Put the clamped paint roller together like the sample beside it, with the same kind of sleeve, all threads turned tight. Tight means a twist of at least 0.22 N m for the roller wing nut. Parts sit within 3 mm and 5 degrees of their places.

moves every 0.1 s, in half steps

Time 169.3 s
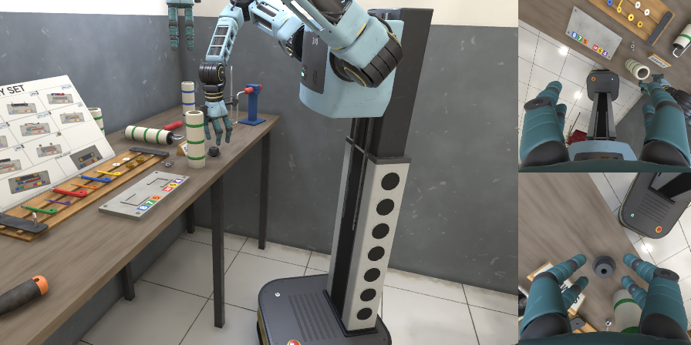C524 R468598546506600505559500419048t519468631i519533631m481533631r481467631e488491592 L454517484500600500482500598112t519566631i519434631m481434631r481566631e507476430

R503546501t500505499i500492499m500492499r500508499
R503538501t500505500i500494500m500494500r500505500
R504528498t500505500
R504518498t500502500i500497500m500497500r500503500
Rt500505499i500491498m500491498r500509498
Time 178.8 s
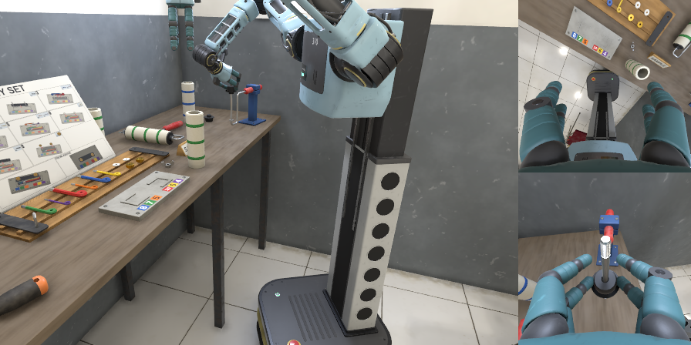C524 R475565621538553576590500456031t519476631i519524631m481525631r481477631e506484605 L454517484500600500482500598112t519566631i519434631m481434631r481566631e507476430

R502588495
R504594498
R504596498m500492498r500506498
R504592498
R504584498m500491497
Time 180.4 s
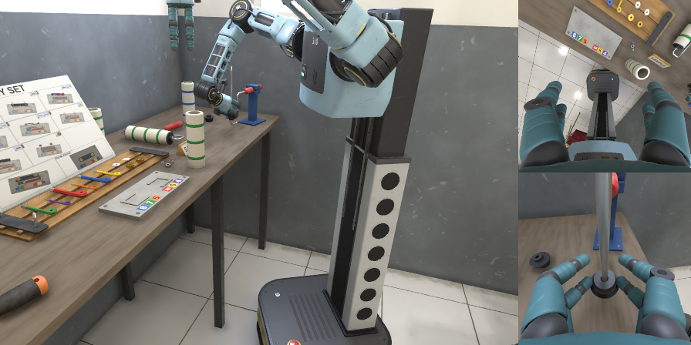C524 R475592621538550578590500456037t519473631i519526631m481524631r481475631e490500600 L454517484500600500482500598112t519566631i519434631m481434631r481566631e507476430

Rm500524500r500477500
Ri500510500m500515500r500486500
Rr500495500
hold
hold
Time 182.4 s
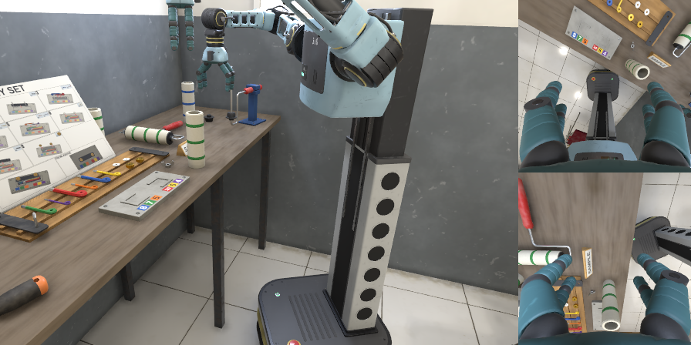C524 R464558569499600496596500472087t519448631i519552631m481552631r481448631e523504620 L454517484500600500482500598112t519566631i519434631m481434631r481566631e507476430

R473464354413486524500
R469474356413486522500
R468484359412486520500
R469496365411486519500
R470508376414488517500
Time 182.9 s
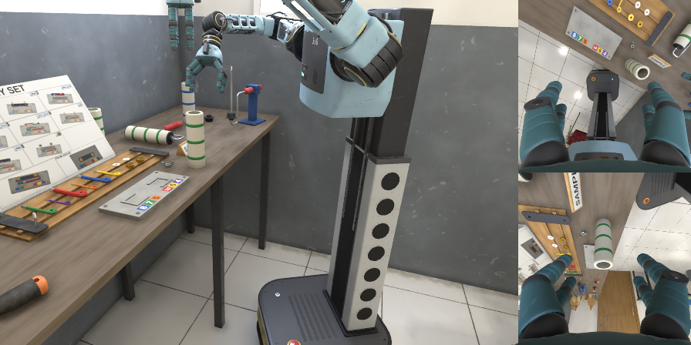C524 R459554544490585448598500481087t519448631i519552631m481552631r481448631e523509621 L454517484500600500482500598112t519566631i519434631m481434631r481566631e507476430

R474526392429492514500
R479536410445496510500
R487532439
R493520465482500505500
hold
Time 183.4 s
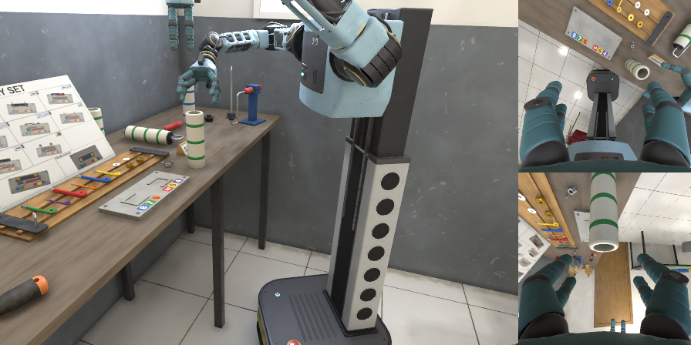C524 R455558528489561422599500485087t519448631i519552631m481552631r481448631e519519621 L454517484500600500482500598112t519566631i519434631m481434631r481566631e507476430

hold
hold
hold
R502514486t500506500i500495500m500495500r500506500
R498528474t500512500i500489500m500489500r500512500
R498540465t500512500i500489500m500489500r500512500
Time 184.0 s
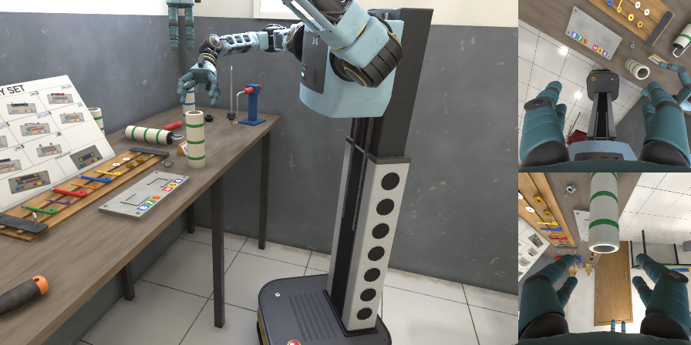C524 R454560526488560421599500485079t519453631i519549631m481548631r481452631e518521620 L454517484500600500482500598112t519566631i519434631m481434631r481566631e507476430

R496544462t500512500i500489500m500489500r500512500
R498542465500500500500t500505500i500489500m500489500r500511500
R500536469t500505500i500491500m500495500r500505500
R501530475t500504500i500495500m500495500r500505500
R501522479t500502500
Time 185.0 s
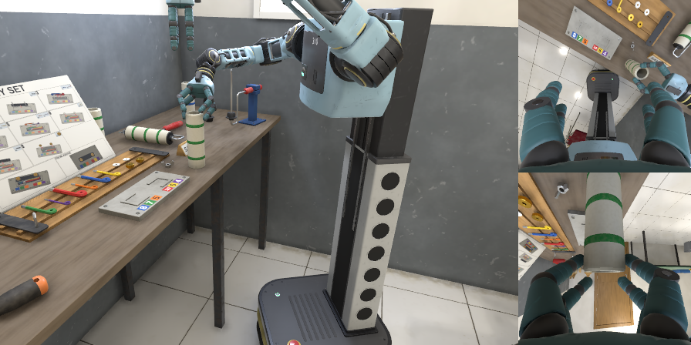C524 R453570518488560421599500485048t519468631i519532631m481525630r481476629e513533617 L454517484500600500482500598112t519566631i519434631m481434631r481566631e507476430

Rt500505499i500492498m500500501r500500501
Rt500504500i500494500m500506502r500494502
Rt500502500i500496500m500508502r500492502
R502496499i500497500m500507501r500493501
R502490499t500501500i500497500m500506500r500494500
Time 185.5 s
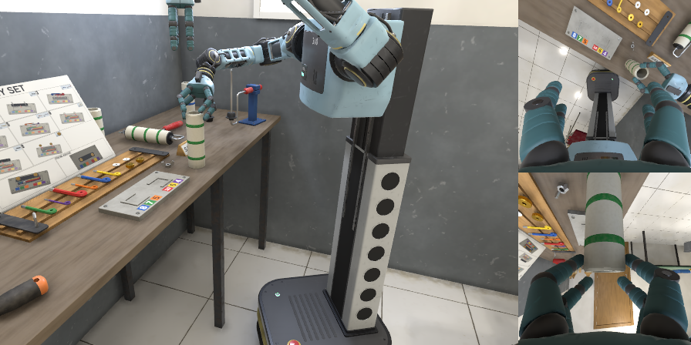C524 R453570518488560421599500485049t519467631i519533631m481528631r481473631e513533617 L454517484500600500482500598112t519566631i519434631m481434631r481566631e507476430

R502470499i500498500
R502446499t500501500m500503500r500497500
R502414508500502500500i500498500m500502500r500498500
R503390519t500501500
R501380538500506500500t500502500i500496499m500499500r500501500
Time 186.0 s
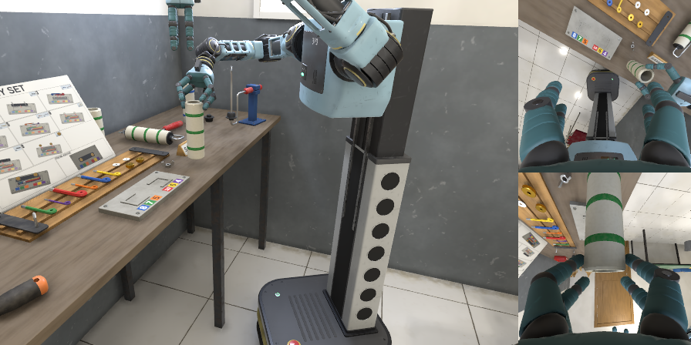C524 R453559519488560421599500485050t519467631i519534631m481532631r481469631e513529618 L454517484500600500482500598112t519566631i519434631m481434631r481566631e507476430

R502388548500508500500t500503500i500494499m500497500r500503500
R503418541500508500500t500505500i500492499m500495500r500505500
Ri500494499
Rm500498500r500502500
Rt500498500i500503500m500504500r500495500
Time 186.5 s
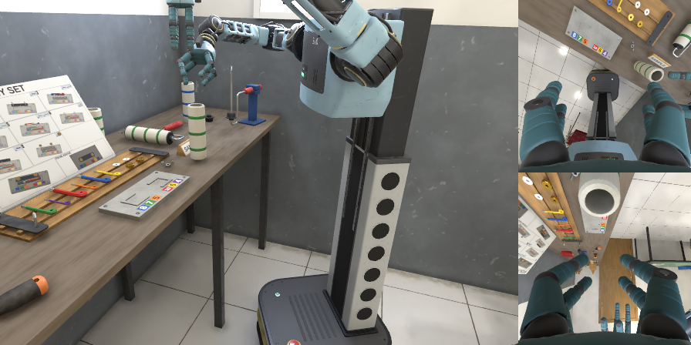C524 R453544526484560422598500480040t519471631i519528630m481528631r481473631e518519620 L454517484500600500482500598112t519566631i519434631m481434631r481566631e507476430

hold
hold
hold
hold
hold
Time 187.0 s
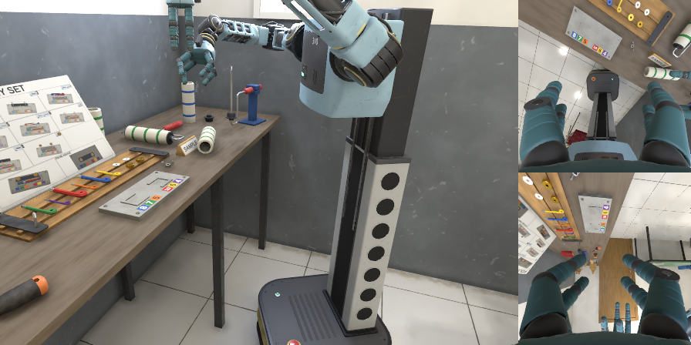C524 R453544526484560422598500480047t519468631i519532631m481532631r481468631e518519620 L454517484500600500482500598112t519566631i519434631m481434631r481566631e507476430

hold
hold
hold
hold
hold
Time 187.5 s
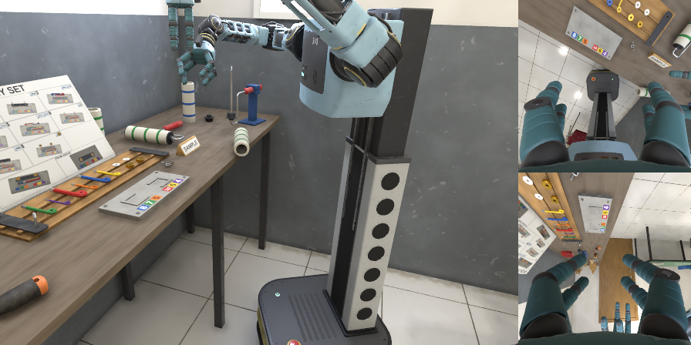C524 R453544526485560422598500480047t519468631i519532631m481532631r481468631e518519620 L454517484500600500482500598112t519566631i519434631m481434631r481566631e507476430

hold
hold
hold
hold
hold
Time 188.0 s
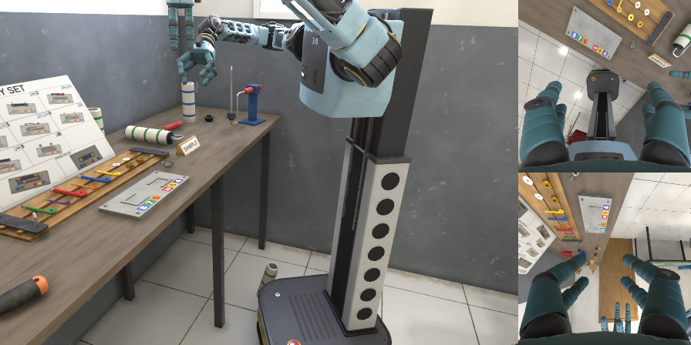C524 R453544526485560422598500480047t519468631i519532631m481532631r481468631e518519620 L454517484500600500482500598112t519566631i519434631m481434631r481566631e507476430

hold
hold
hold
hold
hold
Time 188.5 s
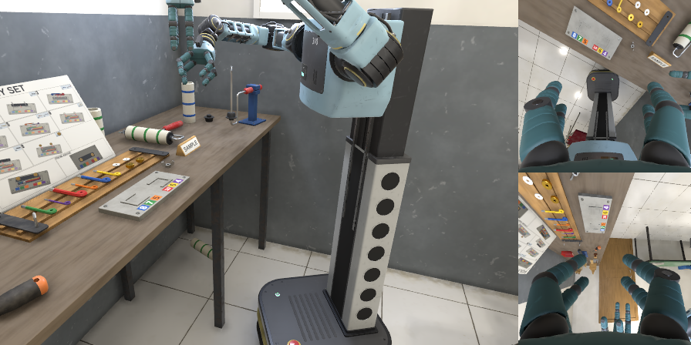C524 R453544526485560422598500480047t519468631i519532631m481532631r481468631e518519620 L454517484500600500482500598112t519566631i519434631m481434631r481566631e507476430

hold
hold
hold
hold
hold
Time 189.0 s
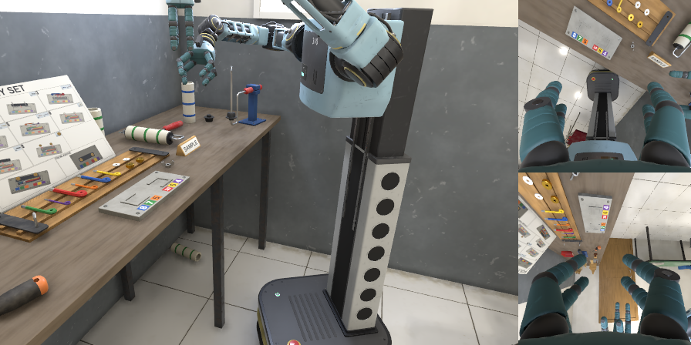C524 R453544526485560422598500480047t519468631i519532631m481532631r481468631e518519620 L454517484500600500482500598112t519566631i519434631m481434631r481566631e507476430

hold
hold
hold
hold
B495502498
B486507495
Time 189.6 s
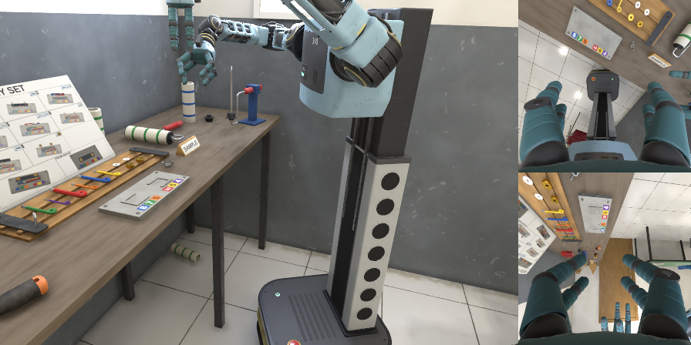C524 R453544526485560422598500480047t519468631i519532631m481532631r481468631e518519620 L454517485500600500482500598112t519566631i519434631m481434631r481566631e507476430

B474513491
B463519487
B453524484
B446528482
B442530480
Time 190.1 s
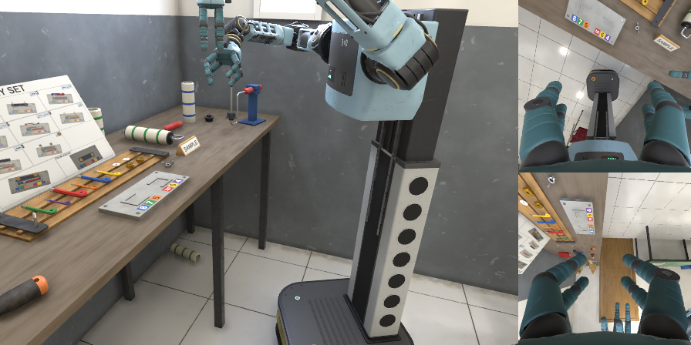C524 R476544525481560423597500476048t519468631i519532631m481532631r481468631e546519616 L476516483500600500487500599112t519566631i519434631m481434631r481566631e526475426

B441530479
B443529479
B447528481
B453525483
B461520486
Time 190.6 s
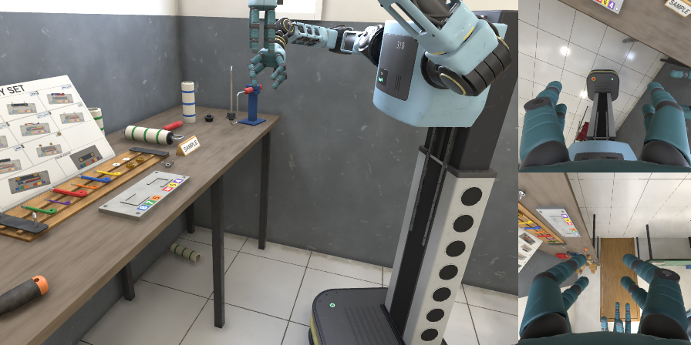C524 R509544522475560424595500469048t519468631i519532631m481532631r481468631e584519607 L506517480500600500494500600112t519566631i519434631m481434631r481566631e551476420

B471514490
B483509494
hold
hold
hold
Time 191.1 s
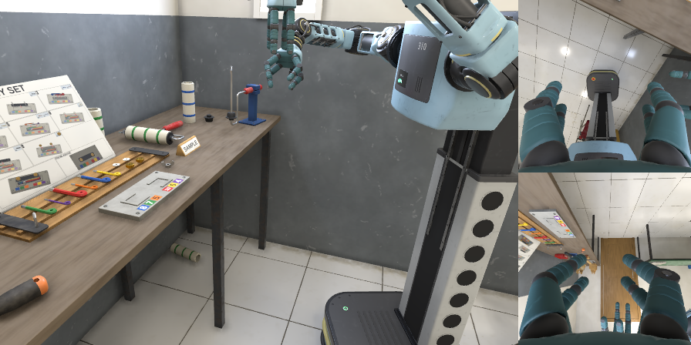C524 R518544520474560425594500467048t519468631i519532631m481532631r481468631e595519604 L514517478500600500496500600112t519566631i519434631m481434631r481566631e558476418

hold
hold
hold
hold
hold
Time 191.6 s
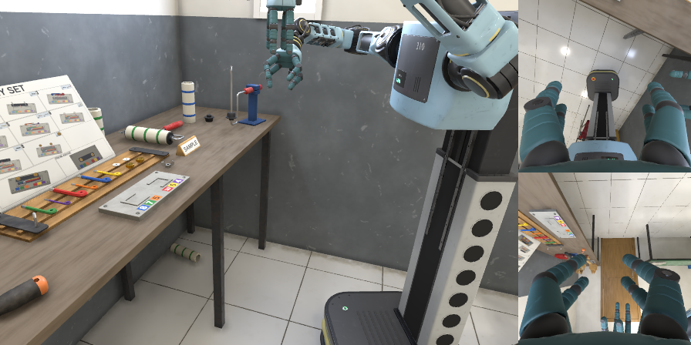C524 R518544520474560425594500467048t519468631i519532631m481532631r481468631e595519604 L514516478500600500496500600112t519566631i519434631m481434631r481566631e558476417

hold
hold
hold
R501512502515508495500t500496500i500504500m500504500r500496500
R495530507532518488500t500484500i500516500m500516500r500484500
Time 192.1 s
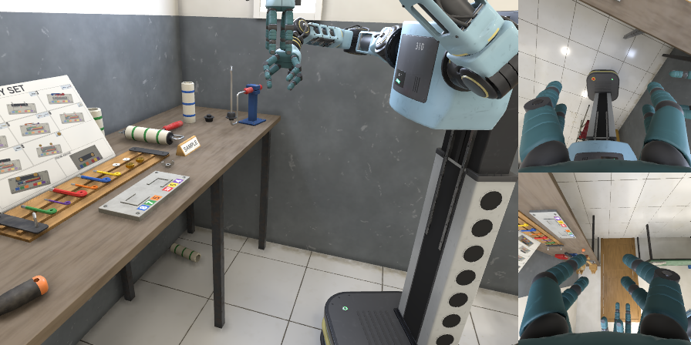C524 R518545520474561426594500466049t519467631i519533631m481533631r481468631e595519604 L513517479500600500496500600112t519566631i519434631m481434631r481566631e558476417

R492556515549532477500t500481500i500520500m500519500r500480500
R491582522557546471500i500516500m500516500r500484500
R496608531558556468500
R505630536554562466500
R513644538546566467500t500499500
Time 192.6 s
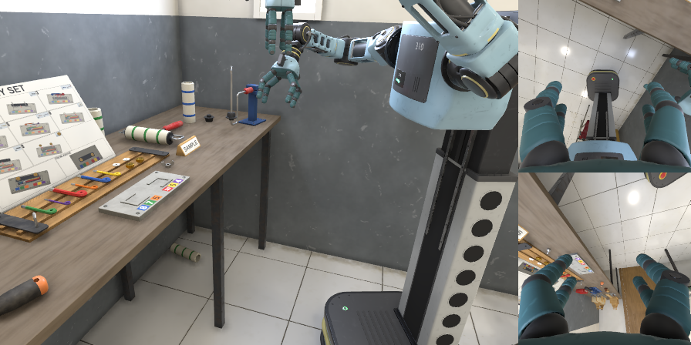C524 R516561525472586458581498442086t519449631i519551631m481551631r481449631e586530601 L513517479500600500496500600112t519566631i519434631m481434631r481566631e558476418

R520654539538566469500
R524658539528564475500
R528660537520562478500
R532662536513560482500
R532662536508560489500
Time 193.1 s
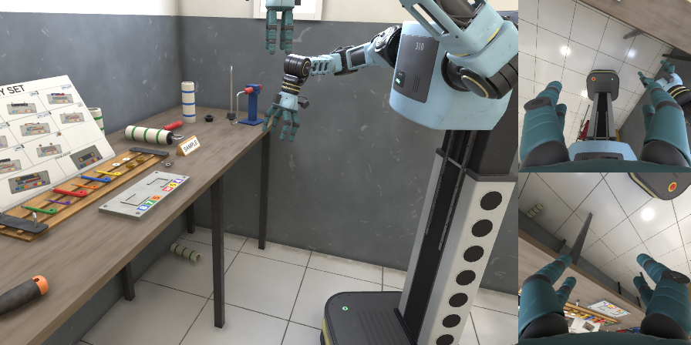C524 R520592534477596486550499414087t519448631i519552631m481552631r481448631e584538598 L513517479500600500496500600112t519566631i519434631m481434631r481566631e558476418

R533662535504560494500
R534658532502558499500
R532644528500552504500
R529624521499544507500
R522586513499530507500
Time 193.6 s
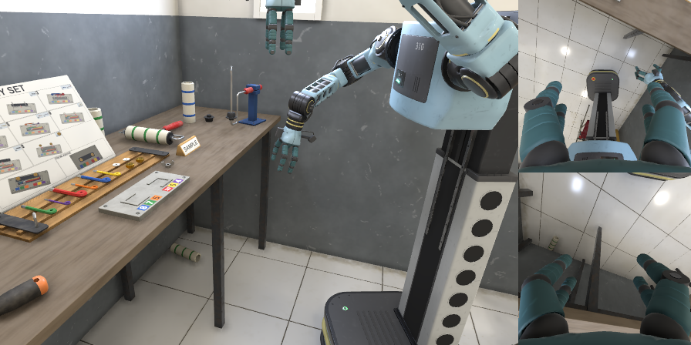C524 R525619540475597495518500402087t519448631i519552631m481552631r481448631e589546597 L513517479500600500496500600112t519566631i519434631m481434631r481566631e558476418

hold
hold
hold
R502500499
hold
R502498504500496500500
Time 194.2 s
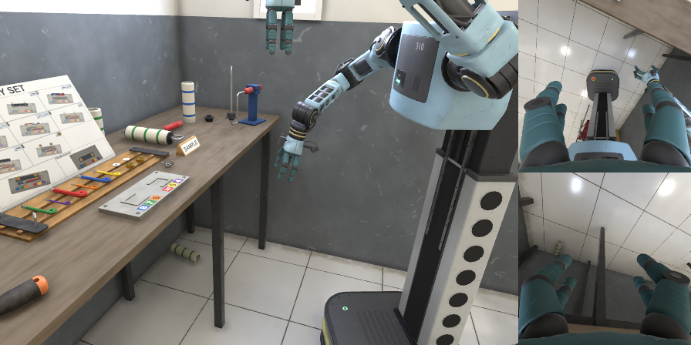C524 R527627541472596497508500400087t519448631i519552631m481552631r481448631e590548596 L513517479500600500496500600112t519566631i519434631m481434631r481566631e558476418

R508494529502478495500
R518488562503454489500
R529484600506428486500
R536480628507410483500
R539480646511400481500
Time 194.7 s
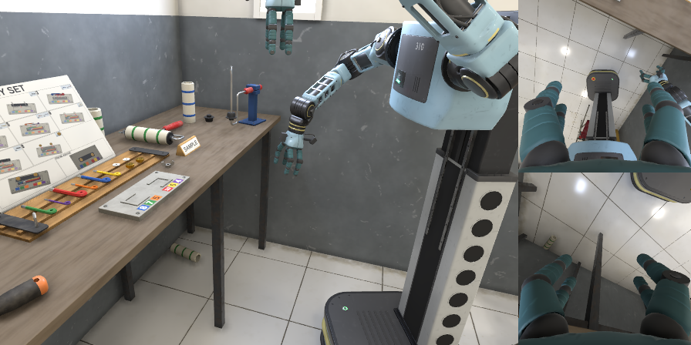C524 R530626553481598493538501408087t519448631i519552631m481552631r481448631e593537601 L513517479500600500496500600112t519566631i519434631m481434631r481566631e558476418

R540478657513398482500
R540480662516398483500
R542480662517400485500
R543482664519402488500
R544484666520404490500
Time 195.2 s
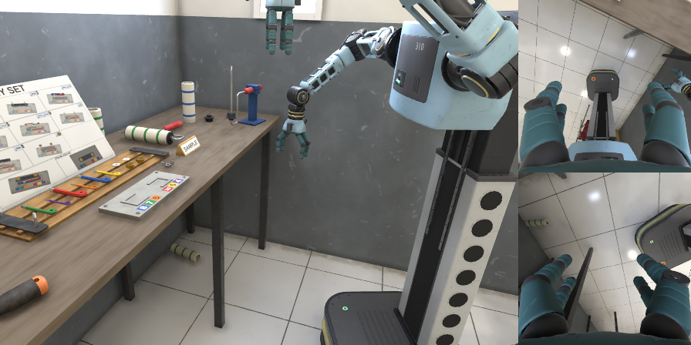C524 R538623584496600494587500451087t519448631i519552631m481552631r481448631e599521605 L513517479500600500496500600112t519566631i519434631m481434631r481566631e558476417

R544486666521408494500
R544486662521412496500
R540488648519422497500
R534488629517434498500
R525492588513456500500
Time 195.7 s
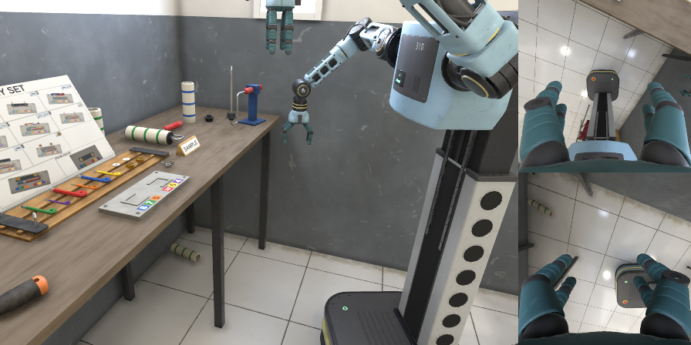C524 R546620614499600505600500504087t519448631i519552631m481552631r481448631e601512605 L513517479500600500496500600112t519566631i519434631m481434631r481566631e558476417

hold
hold
hold
hold
hold
hold
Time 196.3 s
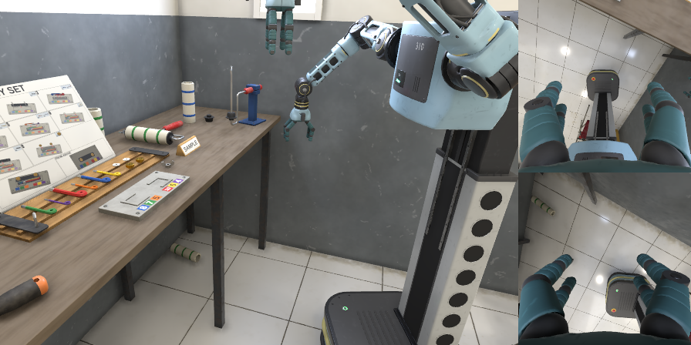C524 R547620621498600509599500515087t519448631i519552631m481552631r481448631e602511605 L513517479500600500496500600112t519566631i519434631m481434631r481566631e558476417

R502502499 L504504498
R502508499e503520501 L504510498e499512503
R502518499e503528501 L503520496e500522504
R501528497e503538501 L503530496e500534504
R503538496e500546500 L501538497e500544504
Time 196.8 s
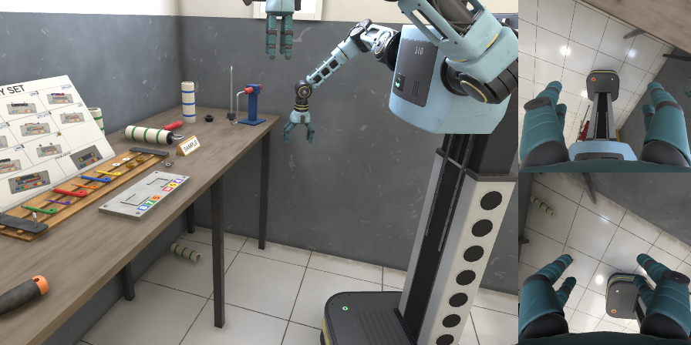C524 R547623621498600509599500515087t519448631i519552631m481552631r481448631e602514605 L513520479500600500496500600112t519566631i519434631m481434631r481566631e558478417

R501548497e500554500 L502548499e497552504
R502558499e498562501 L504558498e496558502
R502568499e496570500 L504568498e496562500
R502568499e496570500 L503568496e497562499
R504562498e498566501 L503564496e498560501
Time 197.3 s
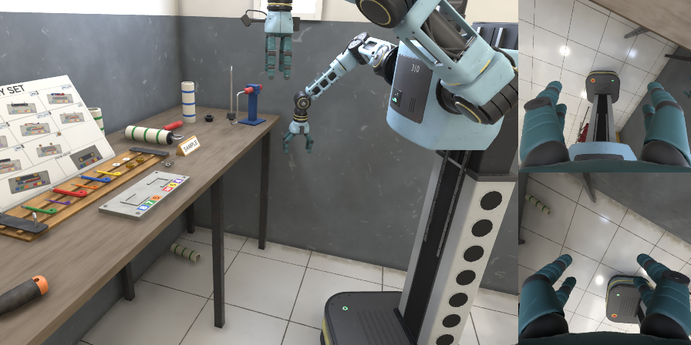C524 R547635621498600509599500515087t519448631i519552631m481552631r481448631e602525605 L513532479500600500496500600112t519566631i519434631m481434631r481566631e557489417

R501556497e498562501 L503558496e499558503
R501554497e498560501 L504556498e500558504
R501556497e498562501 L504556498e500560504
R502558499e498562501 L502558499e498562505
R502556499e500562500 L502558499e498562505
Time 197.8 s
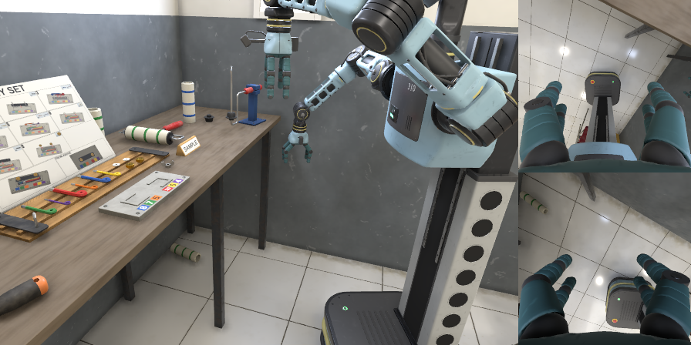C524 R547647621498600509599500515087t519448631i519552631m481552631r481448631e602537605 L513543479500600500496500600112t519566631i519434631m481434631r481566631e558500417

R502558499e500562500 L502558499e497562504
R502556499e500560500 L503558496e499560503
R504558498e498562501 L503560496e499560503
R502556499e498562501 L503558496e499560503
R501556497e500560500 L504556498e500560504
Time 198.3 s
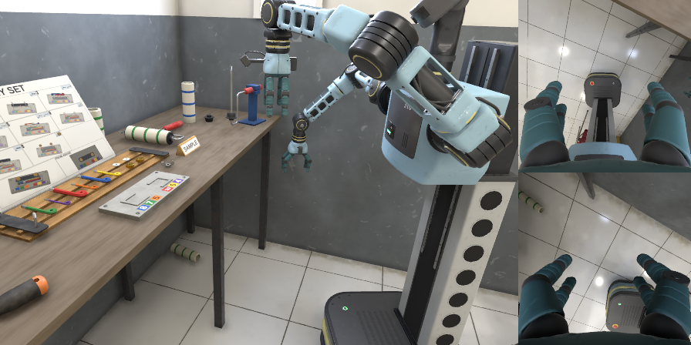C524 R547657621498600509599500515087t519448631i519552631m481552631r481448631e602548605 L513554479500600500496500600112t519566631i519434631m481434631r481566631e557511417

R501558497e498562501 L504558498e499562503
R501560497e498564501 L504562498e499562503
R502558499e498564501 L501560497e499562503
R502556499e500562500 L501558497e500560504
R502558499e500562500 L502558499e500562504
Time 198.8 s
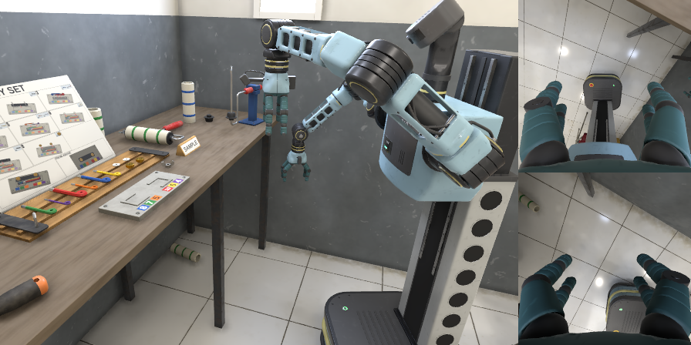C524 R547669621498600509599500515087t519448631i519552631m481552631r481448631e602559605 L513566479500600500496500600112t519566631i519434631m481434631r481566631e557523417

R502558499e500564500 L504560498e499562503
R502560499e498566501 L504560498e499562503
R502560499e498564501 L503560496e498562501
R502560499e498564501 L501560497e499562503
R501558497e498562501 L502558499e499562503
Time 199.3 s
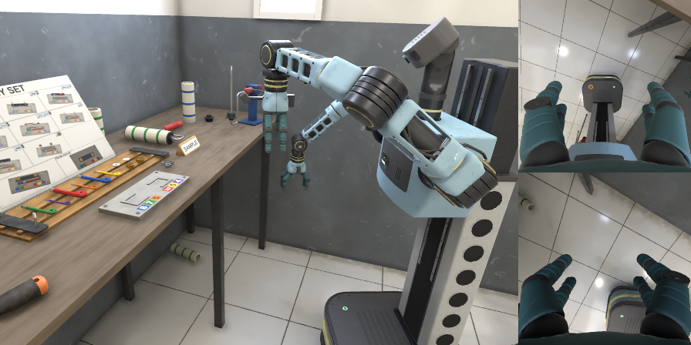C524 R547681621498600509599500515087t519448631i519552631m481552631r481448631e602571605 L513578478500600500496500600112t519566631i519434631m481434631r481566631e557534417

R501554497e500560500 L502556499e500560504
R501554497e500560500 L504556498e499560503
R502554499e500560500 L504556498e499560503
R502558499e498562501 L503558496e499560503
R502558499e498564501 L501560497e499562503
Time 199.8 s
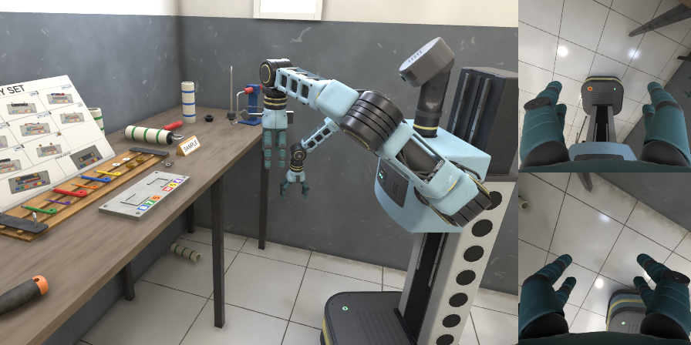C524 R547692621498600509599500515087t519448631i519552631m481552631r481448631e602582605 L513589479500600500496500600112t519566631i519434631m481434631r481566631e557546417

R502558499e498564501 L501560497e499562503
R502556499e500560500 L502556499e500560504
R502548499e500556500 L502550499e501558506
R502540499e502548499 L504540498e501552506
R500530500 L504530498e501540506
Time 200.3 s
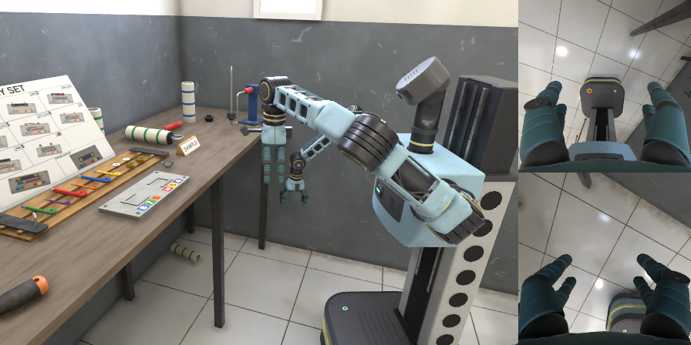C524 R547702621498600509599500515087t519448631i519552631m481552631r481448631e602593605 L513599479500600500496500600112t519566631i519434631m481434631r481566631e558557417

R500518500 L503520496
hold
hold
L502502499
hold
R502500499
